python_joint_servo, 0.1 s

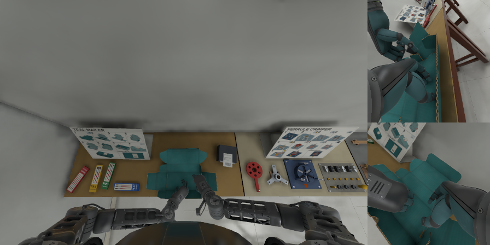R joints 3 47 -90 116 -37 -55 92, 145 -73 843, -5 13 -99, 94 33 0, 25, tips 15 19 124, 15 75 125, 6 43 75, -10 40 67. L joints -1 31 -95 95 -57 -53 57, 115 22 779, 39 16 -91, -50 87 -6, 31, tips 14 -23 125, 21 -70 125, 4 -70 125, -12 -70 122. Torso joints 558. Base. Head 0 69. Camera 216 0 1696, 36 0 -93, 0 -100 0
right.servo_j([0.045, 0.820, -1.565, 2.028, -0.643, -0.960, 1.600])
right.gripper.move(0.025)
right.move_thumb(0.015, 0.019, 0.124)
right.move_index(0.015, 0.075, 0.125)
right.move_middle(0.006, 0.043, 0.075)
right.move_ring(-0.010, 0.040, 0.067)
left.servo_j([-0.016, 0.540, -1.656, 1.655, -1.002, -0.929, 1.003])
left.gripper.move(0.031)
left.move_thumb(0.014, -0.023, 0.125)
left.move_index(0.021, -0.070, 0.125)
left.move_middle(0.004, -0.070, 0.125)
left.move_ring(-0.012, -0.070, 0.122)
torso.move(0.558)
base.move(0.000, 0.000, 0.000)
head.move(-0.001, 1.199)

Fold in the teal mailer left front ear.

right.servo_j([0.039, 0.776, -1.557, 1.947, -0.661, -0.928, 1.621])
right.gripper.move(0.026)
right.move_thumb(0.015, 0.018, 0.124)
right.move_ring(-0.010, 0.040, 0.066)
left.servo_j([-0.012, 0.530, -1.653, 1.608, -1.000, -0.912, 1.026])
left.gripper.move(0.016)
left.move_thumb(0.025, -0.030, 0.124)
left.move_index(0.022, -0.069, 0.126)
left.move_middle(0.004, -0.069, 0.125)
left.move_ring(-0.013, -0.071, 0.122)
torso.move(0.556)
